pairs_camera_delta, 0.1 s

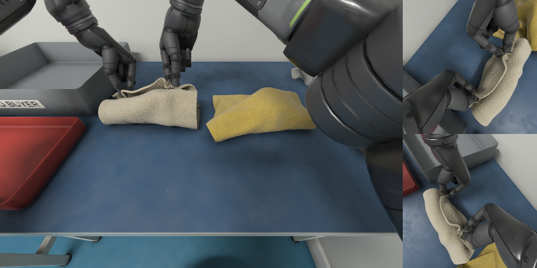R -67 -123 340, 0 95 32, -46 -28 84, 0, tips 15 31 125, 24 47 125, 6 46 125, -10 43 56, -22 42 51. L -198 -107 367, -1 95 31, -50 26 -83, 0, tips 19 -40 124, 27 -53 127, 4 -48 123, -10 -43 56, -22 -42 51. Base. Head 0 20. Camera 1034, 0 -66 -75

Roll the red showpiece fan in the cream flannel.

R: position x=+0 y=+1 z=+4 rotation rx=+0.9 ry=+0.0 rz=+0.0 grip=-1 thumb thumb_x=+4 thumb_y=+38 thumb_z=-17 index index_x=-6 index_y=-16 index_z=-8 middle middle_x=-2 middle_y=-16 middle_z=-10 ring ring_x=+0 ring_y=+0 ring_z=+0 little little_x=+0 little_y=+0 little_z=+0 | L: position x=+0 y=-1 z=+0 rotation rx=+0.4 ry=+0.0 rz=+0.0 thumb thumb_x=+1 thumb_y=-32 thumb_z=-17 index index_x=-9 index_y=+22 index_z=-10 middle middle_x=+1 middle_y=+10 middle_z=-6 ring ring_x=+0 ring_y=+0 ring_z=+0 little little_x=+1 little_y=+1 little_z=+0 | base forward=+0 left=+0 turn_left=+0.0
